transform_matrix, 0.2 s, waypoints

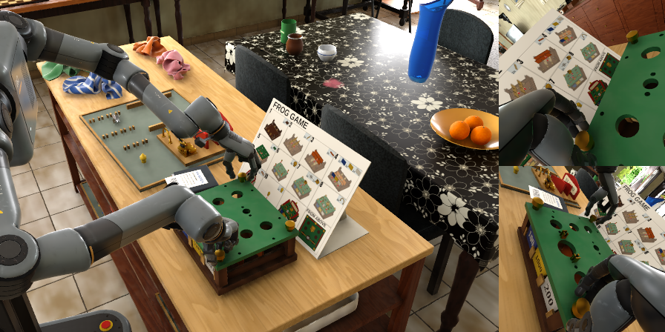R 493 -297 130, 0 -2 -100, 62 79 -2, 32, tips 17 23 123, 26 71 125, 6 72 124, -13 40 66. L 633 -9 131, 0 0 -100, -93 36 0, 32, tips 16 -22 124, 26 -71 125, 6 -72 125, -13 -40 66. Base. Camera 326 -1125 983, 23 78 -58, 96 -29 -1
right matrix: -0.787 0.617 -0.003 0.493 0.617 0.787 -0.019 -0.297 -0.009 -0.016 -1.000 0.130; gripper: 0.032; thumb: 0.017 0.023 0.123; index: 0.026 0.071 0.125; middle: 0.006 0.072 0.124; ring: -0.013 0.040 0.066
left matrix: -0.356 -0.935 -0.002 0.633 -0.935 0.356 0.000 -0.009 0.001 0.001 -1.000 0.131; gripper: 0.032; thumb: 0.016 -0.022 0.124; index: 0.026 -0.071 0.125; middle: 0.006 -0.072 0.125; ring: -0.013 -0.040 0.066
base: 0.000 0.000 0.000

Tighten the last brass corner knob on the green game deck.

right matrix: -0.972 0.235 -0.002 0.494 0.235 0.972 -0.008 -0.297 0.000 -0.009 -1.000 0.132; index: 0.026 0.072 0.125
left matrix: 0.038 -0.999 0.000 0.633 -0.999 -0.038 0.008 -0.010 -0.008 0.000 -1.000 0.130; thumb: 0.016 -0.023 0.124; middle: 0.006 -0.072 0.124
